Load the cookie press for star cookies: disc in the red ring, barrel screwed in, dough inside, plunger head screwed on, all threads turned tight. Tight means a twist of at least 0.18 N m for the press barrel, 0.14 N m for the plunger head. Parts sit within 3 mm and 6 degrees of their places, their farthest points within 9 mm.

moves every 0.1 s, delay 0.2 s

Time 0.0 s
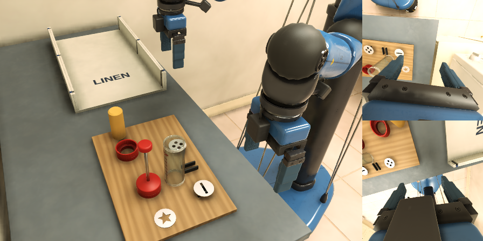C541 R495609447500600500466500594094e548573503 L540609347500600500534500406094e590575405

hold
L503498503498500501500
L507496508496500503500
L513492517492500507500
L521487525487500511500
L526484531485500513500
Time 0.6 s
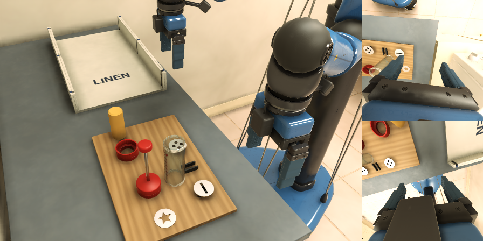C541 R495609447500600500466500594094e548573503 L543607350495600493534496406094e595578411

L527482532484500514500
L522484526487500511500
L515489518491500507500
L507495509495500504500
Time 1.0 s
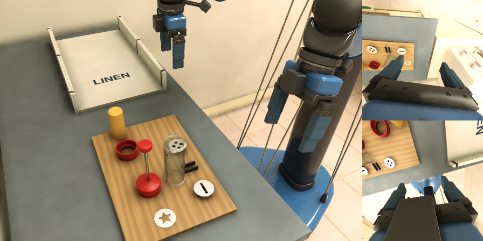C541 R496609447500600500466500594094e548573503 L554600363476593472537482409094e614582433

hold
hold
hold
hold
